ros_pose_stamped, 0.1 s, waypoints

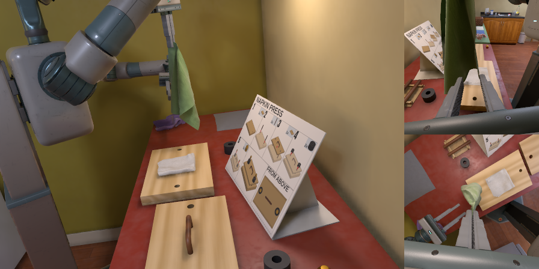R 503 -7 462, 0 0 -100, -93 -36 0, 2. L 519 71 238, -44 -82 -36, -90 42 15, 37. Base. Camera -73 -1126 565, 47 80 -36, 83 -54 -14
right_pose: {position: {x: 0.5031, y: -0.0068, z: 0.4617}, orientation: {x: 0.824, y: -0.567, z: -0.003, w: 0.000}}
right_gripper: {position: 0.0018}
left_pose: {position: {x: 0.5191, y: 0.0711, z: 0.2375}, orientation: {x: 0.479, y: -0.672, z: 0.249, w: 0.507}}
left_gripper: {position: 0.0368}
base: {forward: 0.0000, left: 0.0000, turn_left: 0.000}

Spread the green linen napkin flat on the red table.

right_pose: {position: {x: 0.5032, y: -0.0073, z: 0.4617}, orientation: {x: 0.823, y: -0.568, z: -0.003, w: 0.000}}
right_gripper: {position: 0.0000}
left_pose: {position: {x: 0.4993, y: 0.0653, z: 0.2303}, orientation: {x: 0.491, y: -0.661, z: 0.228, w: 0.519}}
